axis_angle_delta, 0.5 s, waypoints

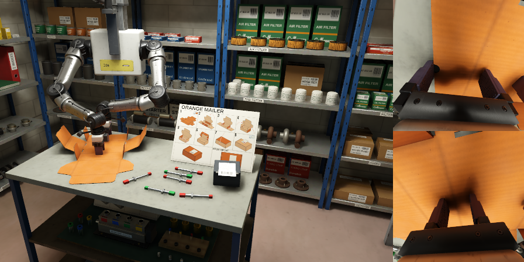R 527 -8 15, 0 0 -100, -99 -14 0, 45. L 348 -22 21, 3 0 -100, 99 14 3, 94. Base. Camera 1986 533 759, -92 -1 -39, -2 100 2

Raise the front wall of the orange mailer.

right position: -0.5 0.0 -1.2; rotation: -0.17 0.51 0.85 0.4; gripper: 4.5
left position: 1.9 0.4 3.3; rotation: 0.25 -0.96 0.15 1.0
